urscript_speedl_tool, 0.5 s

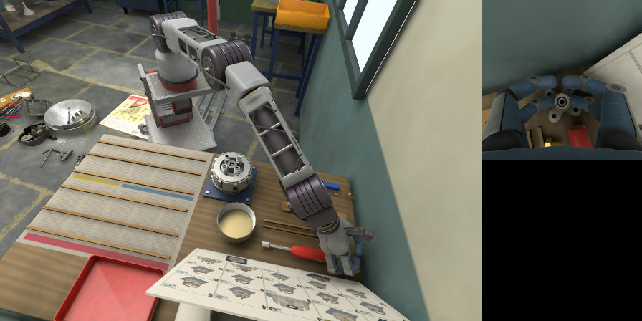R 320 607 180, 60 74 -30, -45 0 -89, 6, tips 18 -13 127, 18 9 126, -18 18 130, -18 -19 130. Camera 626, 4 77 64, 100 -5 0

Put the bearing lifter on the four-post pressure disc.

speedl(in_tool([0.021, 0.000, -0.023, 0.00, 0.00, 0.00]), a=5)
rq_move(227)
set_thumb([0.000, -0.009, 0.008])
set_index([0.000, 0.019, 0.013])
set_middle([0.000, 0.019, 0.013])
set_ring([0.000, -0.018, 0.014])
